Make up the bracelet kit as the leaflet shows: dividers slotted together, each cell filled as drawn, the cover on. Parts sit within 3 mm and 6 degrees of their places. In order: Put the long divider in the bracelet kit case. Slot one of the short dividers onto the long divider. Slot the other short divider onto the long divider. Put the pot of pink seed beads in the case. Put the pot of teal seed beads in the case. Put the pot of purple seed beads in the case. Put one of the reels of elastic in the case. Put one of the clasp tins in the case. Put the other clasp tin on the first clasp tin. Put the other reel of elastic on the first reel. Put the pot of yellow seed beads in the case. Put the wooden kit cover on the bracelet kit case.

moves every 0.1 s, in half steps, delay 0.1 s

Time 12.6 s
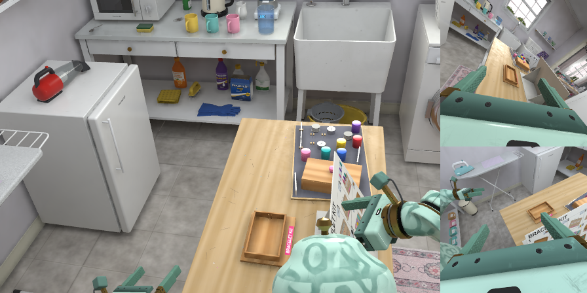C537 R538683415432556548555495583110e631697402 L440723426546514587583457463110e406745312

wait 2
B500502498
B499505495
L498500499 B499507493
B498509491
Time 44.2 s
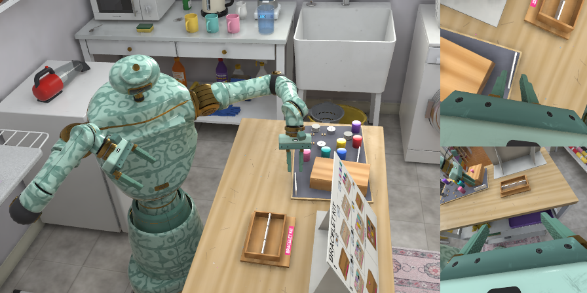C537 R420730521577562484477503403110e331737501 L539770559495590458401500511028e538737653

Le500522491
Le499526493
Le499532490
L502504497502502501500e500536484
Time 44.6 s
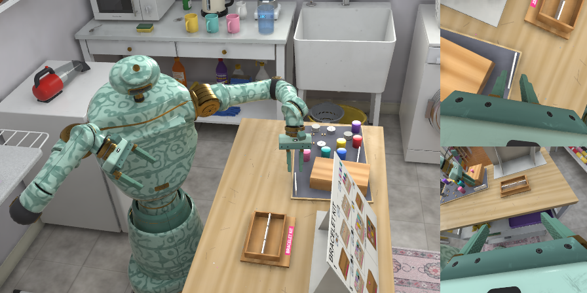C537 R420730521577562484477503403110e331737500 L539770560495590458401500511028e538742652

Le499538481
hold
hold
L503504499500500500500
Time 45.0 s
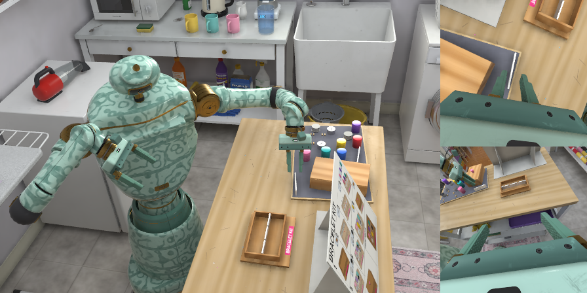C537 R420730521577562484477503403110e331737500 L539770559495591458401500512028e538750649

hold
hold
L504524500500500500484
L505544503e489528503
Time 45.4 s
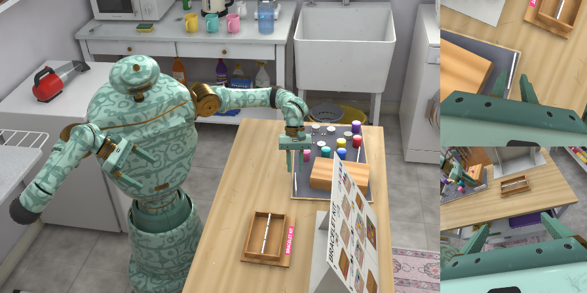C537 R420730521577562484477503403110e331737501 L539771559495591458401500512028e538750649

L503550502e488532505
L504546500e491522504
L504536498e494514503
L504526498e495508502
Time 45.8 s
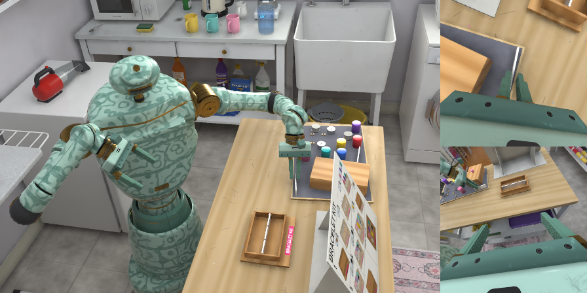C537 R420730521577562484477503403110e331737500 L539780560495590458401500512012e535757650

hold
hold
R505502498 L503504499
L503504499502500501488
hold
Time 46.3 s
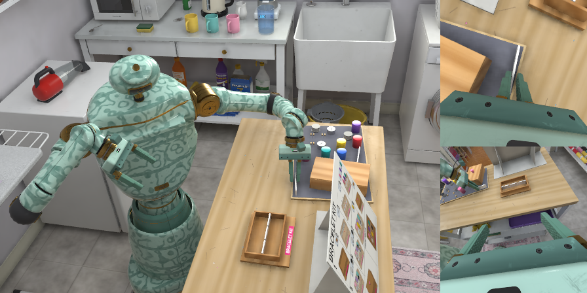C537 R420730521577562484477503403110e331737501 L539782560495590458401500512012e534758650

hold
hold
hold
hold
L504486498
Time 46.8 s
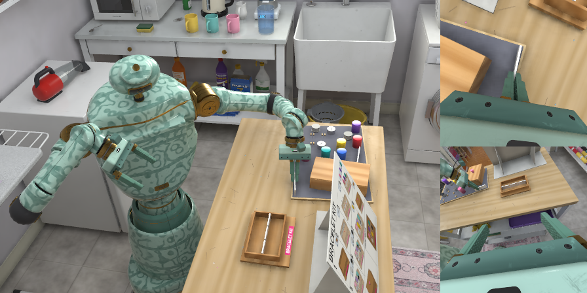C537 R420730521577562484477503403110e331737501 L539782560495591458401500512003e534758650

L504464498
L503444495500496500500
L499436490499492502500
L491448474499484502500
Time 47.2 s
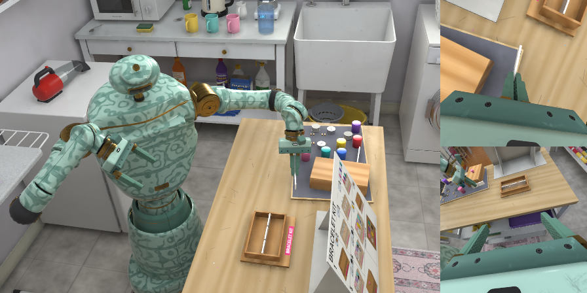C537 R420730521577562484477503403110e331737501 L539773559496591458400500510003e536753649

L485466462500476500500
L482482455500472500500e521462459
L481494452499472502500e515504444
L478502449497472501500e510528425
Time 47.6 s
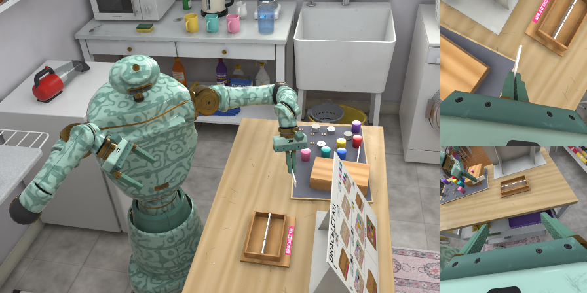C537 R420730521577562484477503403110e331737500 L535766552503591459400500492003e541743643

L474504444500468500500
L470504439500466500500
L467502436500466500500e503508398
L467502436498464499500e501486402
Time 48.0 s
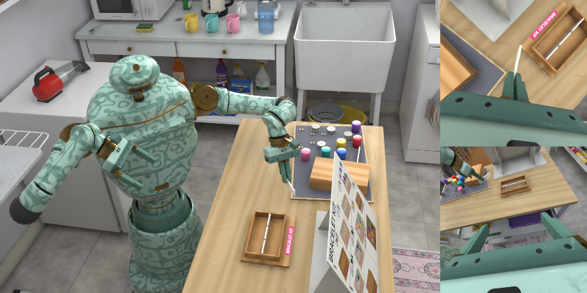C537 R420730521577562484477503403110e331737501 L529766540513591460405500468003e542749627

L468502438498464499500e499472405
L470502439498464499500e493468407
L470504439500464500500e486464403
L469504437499466502500e481456404
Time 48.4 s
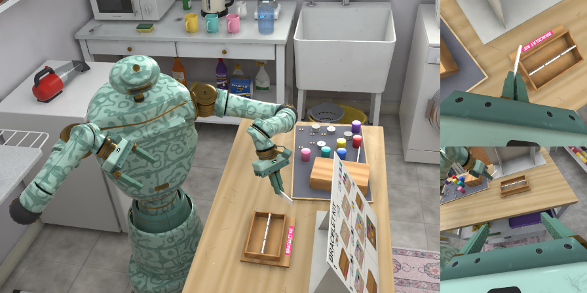C537 R420730521577562484477503403110e331737500 L521766527524591465417500444003e541746608

L468504438499466502500e476450408
L470502439498466499500e469446409
L470502439498464499500e462448409
L467504440499464502500e454454410
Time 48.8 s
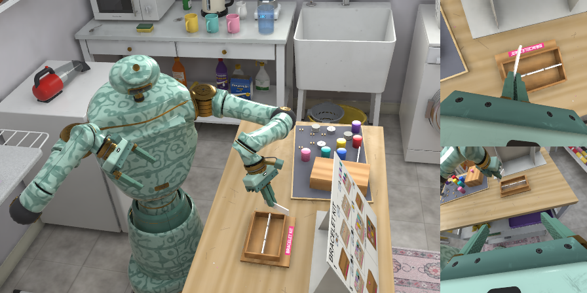C537 R420730521577562484477503403110e331737501 L514766514532591472435500424003e537738590

L467504440499466502500e446456412
L467504440500466500500e440456415
L467506440498464499500e432456420
L468514443497466501500e429462426
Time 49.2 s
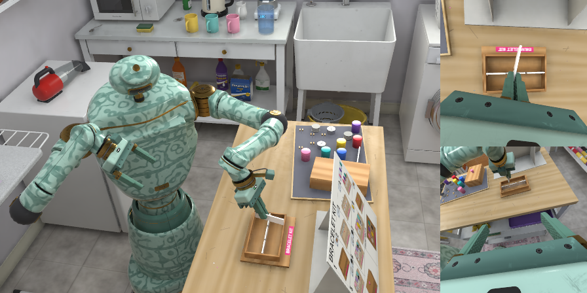C537 R420730521577562484477503403110e331737500 L508766503537591481454500411003e527730574

L476532457499474502500e442476444
L488548473499482502500e459492463
L496538486499490502500
hold
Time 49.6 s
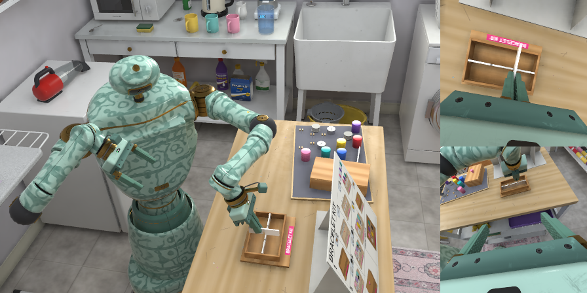C537 R420730521577562484477503403110e331737500 L502772494541591489475500403003e517727564

hold
hold
hold
L504510498502500505500
L505514498502500508500
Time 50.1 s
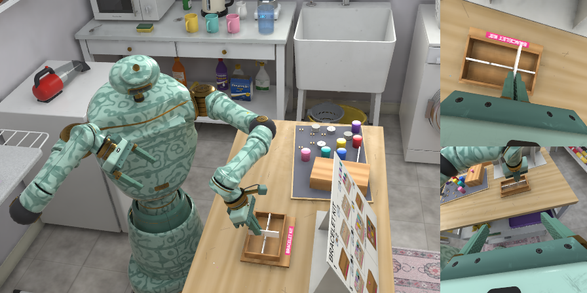C537 R420730521577562484477503403110e331737500 L502773493541591489475500403003e516727563

L507516499501500510500
L505516498502500508500e494490494
L503514499e491486492
L502514497e489488491
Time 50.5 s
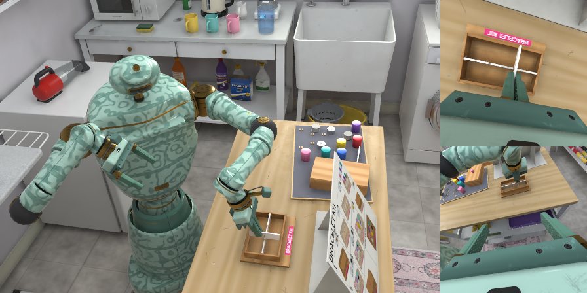C537 R420730521577562484477503403110e331737500 L502775494535593491476500403003e517729564

L505514498e491490492
L508512498e492488493
L505512498499500497500e491488492
L502512497497500494500e489490491
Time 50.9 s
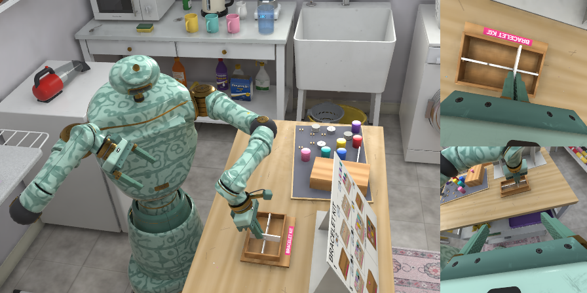C537 R420730521577562484477503403110e331737500 L503777493535593491476500403003e517728564

L501514498498500492500e487490490
L501516498498500495500e487490490
L501514498
L503514499
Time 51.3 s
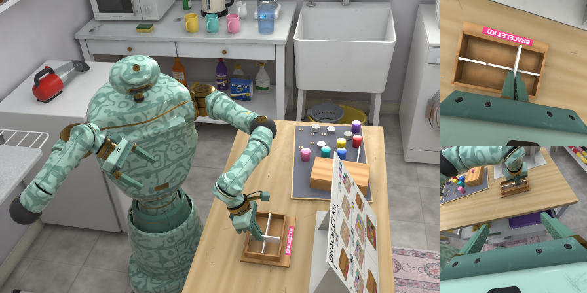C537 R420730521577562484477503403110e331737500 L503780493539591490476499403003e517728563

L503516499
L503516499e488490489
L501516498e489486491
L502512497
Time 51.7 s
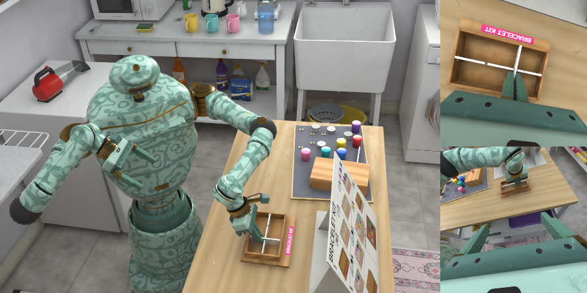C537 R420730521577562484477503403110e331737500 L503782494539591490476499403003e517728563

hold
hold
hold
L503506499500500500511
hold
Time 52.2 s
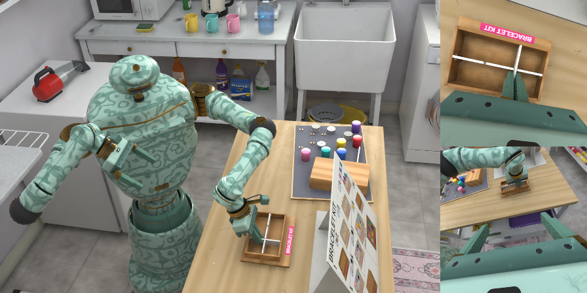C537 R420730521577562484477503403110e331737500 L502783493539591490476499403003e517728563

hold
hold
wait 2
L504484498e487470490
L504462498e486452492
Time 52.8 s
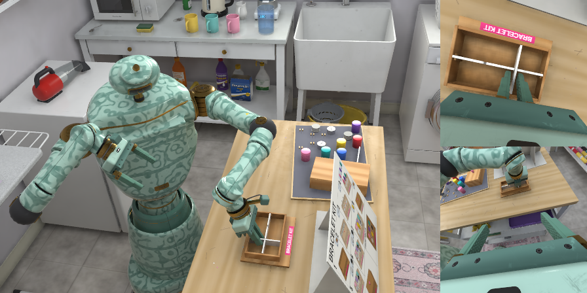C537 R420730521577562484477503403110e331737500 L502783493540591490476499403014e517728563

L503440502500496500500e485442494
L509428508500490500500
L531428527501480498500
L554438547499472497514
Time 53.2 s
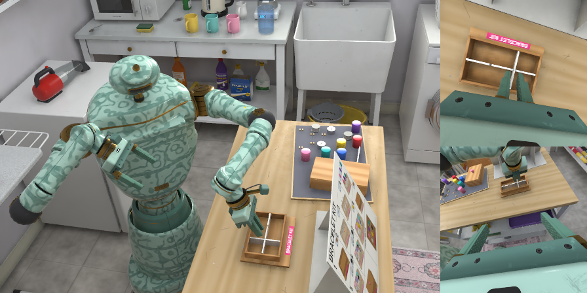C537 R420730521577562484477503403110e331737500 L503771494540591491479499402014e516719564

L572464564499470497500
L582490574502470497500
L586504579502468497500
L586506579502468497500
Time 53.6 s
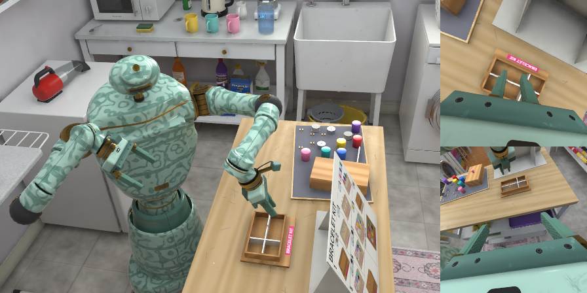C537 R420730521577562484477503403110e331737500 L517762507544590499499499400028e524712574

L586504579502470497500
L585504578502470497500
L586504579502468497500
L586506579502468497500
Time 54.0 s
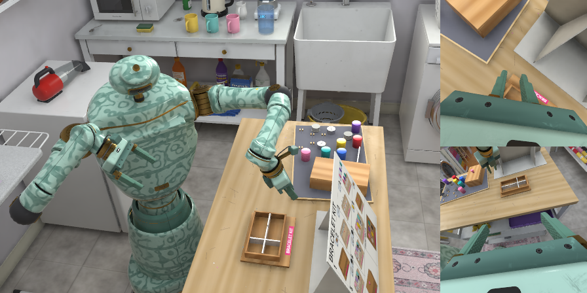C537 R420730521577562484477504403110e331737500 L532762521545589508519499402028e533712587

Re471508511 L585504578502468497500e517480555
L585504578502470497500
L583504577504470498500
L583506577504470498500
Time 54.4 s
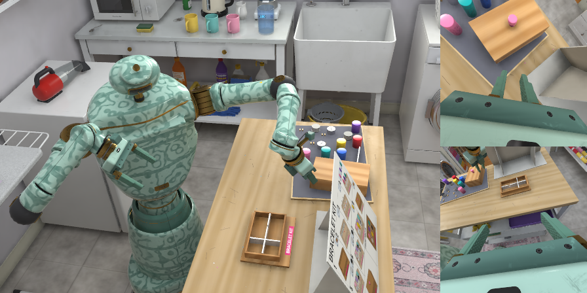C537 R420730521577562484477504403110e331737501 L550762538544588519541499409028e539711601

L583504577505470496500
L583504577505470496500
L583504577502468497500
L583504577502468497500
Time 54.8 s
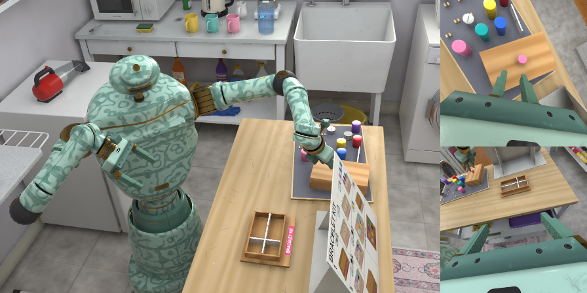C537 R420730521577562484477503403110e331737501 L569762557540586531562500421028e542712611

L584504575505470496500
L584504575506470497500
L584504575504470498500
L583506572504472498500
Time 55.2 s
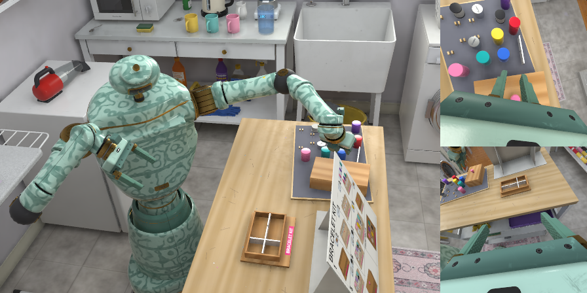C537 R420730521577562484477503403110e331737501 L586762574533584542578500438028e543714617

L582516570505472496500
L577530562505472496500
L557550541504474498500
L533560519504480498500
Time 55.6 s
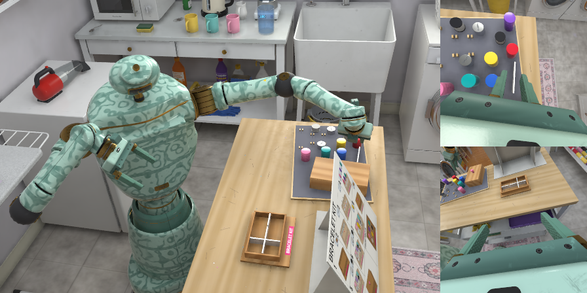C537 R420730521577562484477503403110e331737501 L602764589525583550590500456028e543718615

L519542504503490499500
L511518497
hold
hold
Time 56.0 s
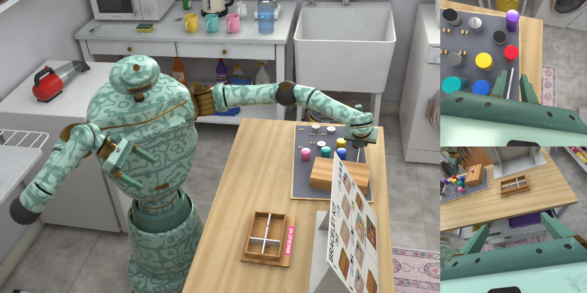C537 R420730521577562484477503403110e331737500 L605772593520582553594500465028e543722610

L512524495500498500487
L511542497500496500500
L511548497
L511542497
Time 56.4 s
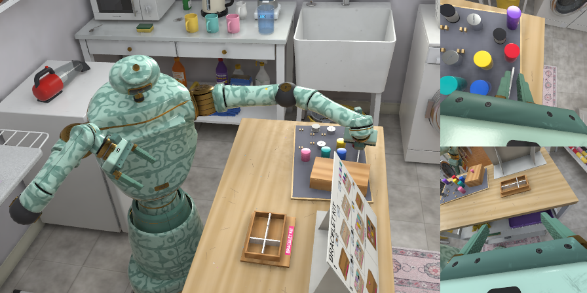C537 R420730521577562484477503403110e331737501 L605776593520582554594500466015e543724609

L509532496
L509526496
hold
hold
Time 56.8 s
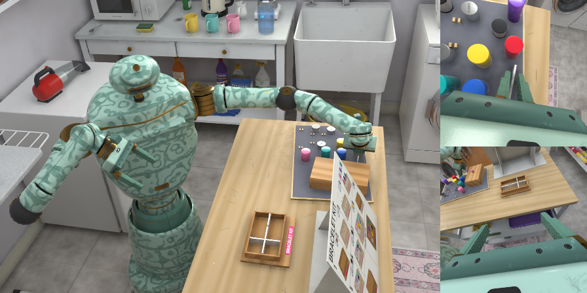C537 R420730521577562484477503403110e331737500 L605782593520582554594499467015e543728609

hold
L510506494500500500485
hold
hold
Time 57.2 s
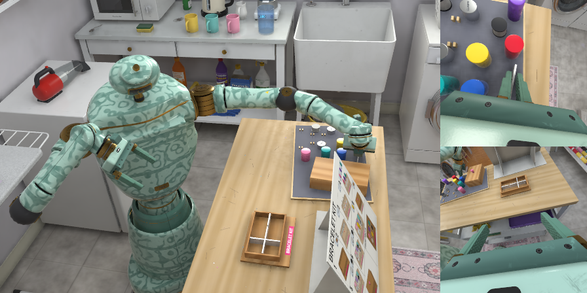C537 R420730521577562484477503403110e331737500 L605783593520582554594499467003e543728609

L509504496502500501500
hold
hold
L509488496
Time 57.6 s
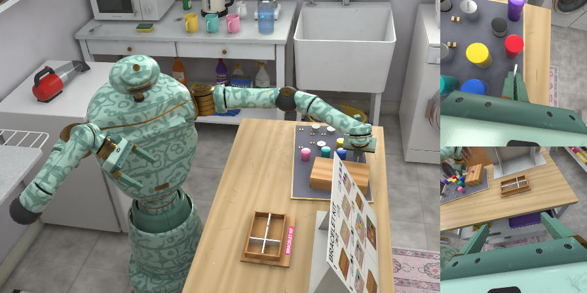C537 R420730521577562484477503403110e331737500 L605783593520582554594500467003e543728609

L509466496
L507444495500502500500
L503430490500506500500
L484432472502518501500
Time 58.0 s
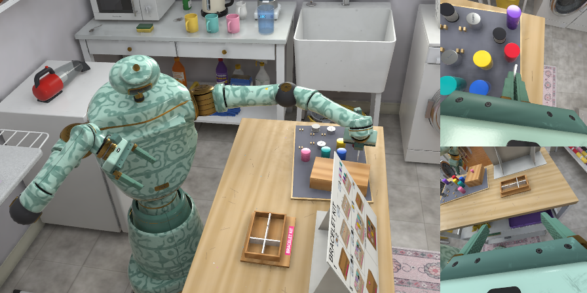C537 R420730521577562484477503403110e331737500 L605773593521582553594499465003e543724610

L461446451502528501500
L444472436502532501500
L434494426501534503500
L430506421501534503500
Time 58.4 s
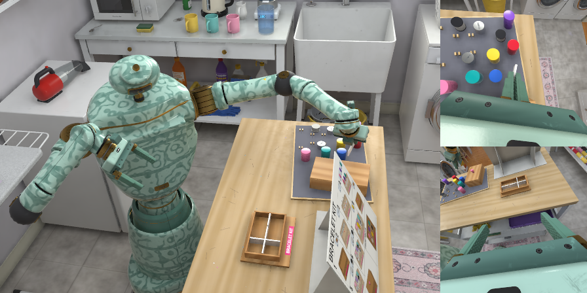C537 R420730521577562484477503403110e331737501 L595762583532582548585499447003e543716617

L428506420501534503500
L428506420499534502500
L428506420499534502500
L426506419499534502500
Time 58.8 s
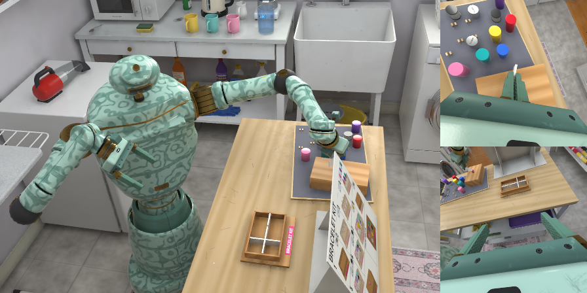C537 R420730521577562484477503403110e331737500 L578762567543582539568499427003e543714616

L426506419499534502500e487470465
L426506419501536503500e485472453
L424506418502536501500
L425506416500534500500
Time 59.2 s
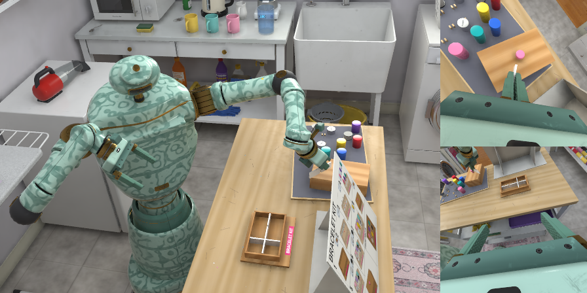C537 R420730521577562484477503403110e331737500 L562762551551582527548500412003e541711608

L424506418499534502500
L423506420499536502500
L423506420499536502500
L422506419499536502500
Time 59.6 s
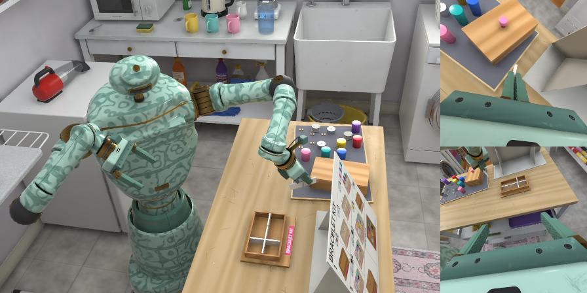C537 R420730521577562484477503403110e331737500 L547762536556581515527500404003e537710597

L423506417499534502500
L423504420500534500500
L425506421500536500500
L426518424499536502500
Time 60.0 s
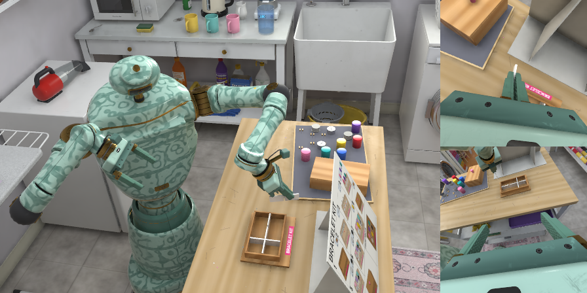C537 R420730521577562484477503403110e331737500 L528763518558581499499500400003e531709585

L434536430499532502500
L457552450500526500500
L479560472500518500500e479508472
L494544490e487500486
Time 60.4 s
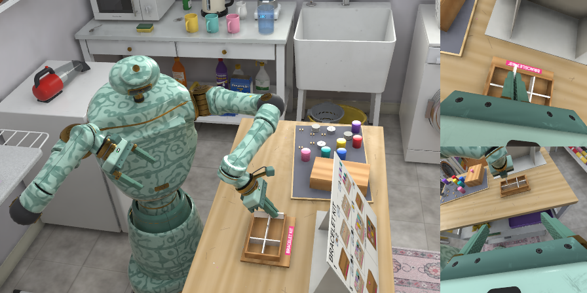C537 R420730521577562484477503403110e331737500 L516770506557581487478500402003e525713574

L499518497499502502500e491492492
L503506499e491490492
Le489488491
hold
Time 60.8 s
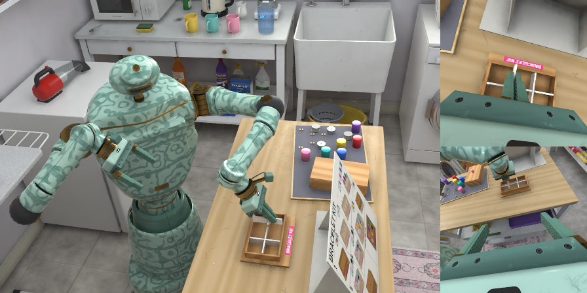C537 R420730521577562484477503403110e331737500 L515773505556582485476499403003e525714573

hold
L501510498502500505500
L501516498503500511500
L503518499503500511500
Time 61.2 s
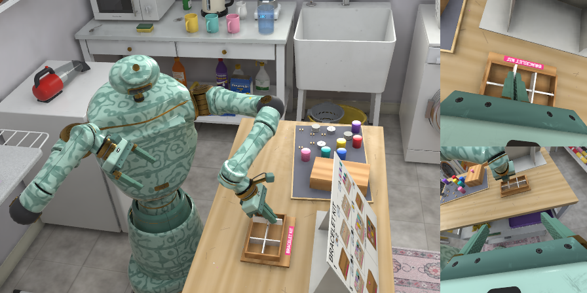C537 R420730521577562484477503403110e331737501 L515774505555583486476499403003e525714574

L503516499
L504516498
L504514498
L506512497
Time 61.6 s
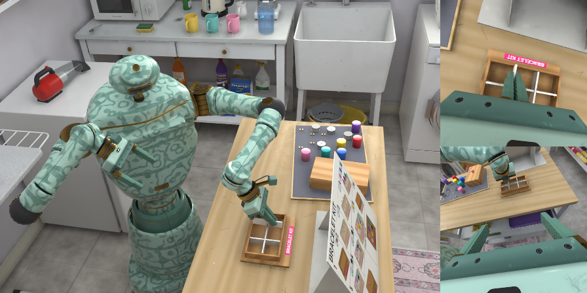C537 R420730521577562484477503403110e331737501 L515777505551585487476500403003e526716574

L505512498500500496500
L503514499499500493500
L501514498498500492500
L502514497
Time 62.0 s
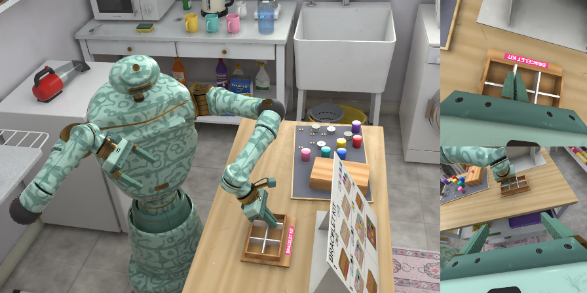C537 R420730521577562484477503403110e331737501 L515779505553584487476500403003e525717573

L501514498
L503516499
L503516499
L503516499
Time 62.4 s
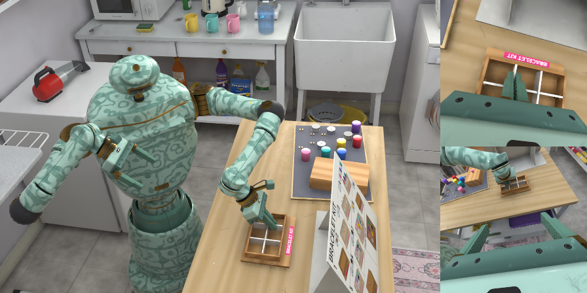C537 R420730521577562484477503403110e331737501 L515781505555582486476500403003e525718572

L503514499
L504510498
hold
hold
L504506498500500500511
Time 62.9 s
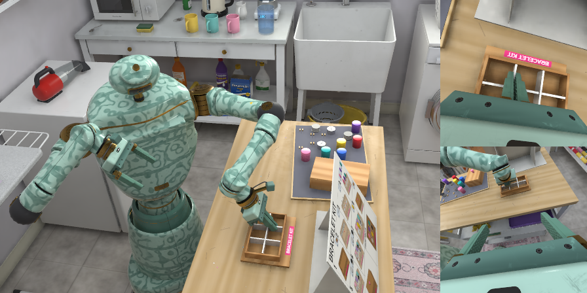C537 R420730521577562484477503403110e331737501 L515783505555582486476500403003e525719572

hold
hold
L501504498
hold
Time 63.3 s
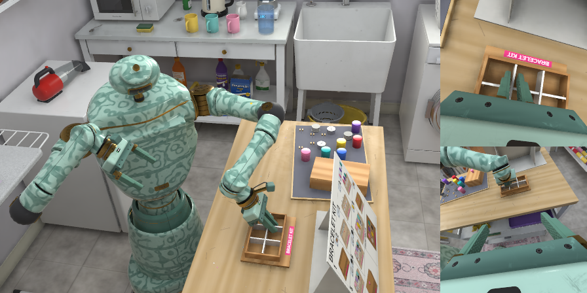C537 R420730521577562484477503403110e331737501 L515783505555582486476500403014e525720572

hold
hold
L503486499
L503464499
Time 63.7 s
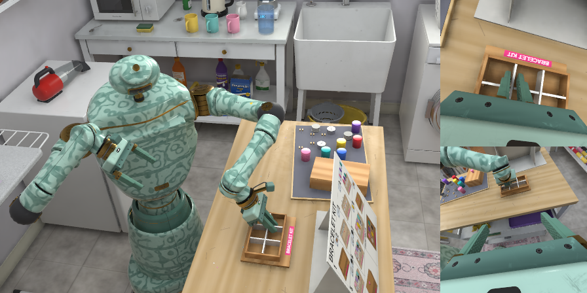C537 R420730521577562484477503403110e331737501 L515783505555582486476500403014e525719572

L503444499500504500500
L506432506501506498500
L515430527501512498500
L527436550499516497540
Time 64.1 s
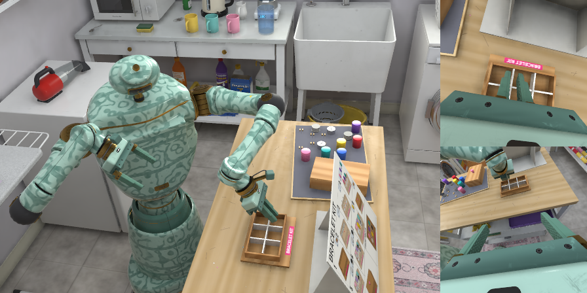C537 R420730521577562484477504403110e331737501 L516769507555582484472500404014e525713575

L539464573499518497500
L546488586500518496500
L548502589500518496500
L547504591500518496500
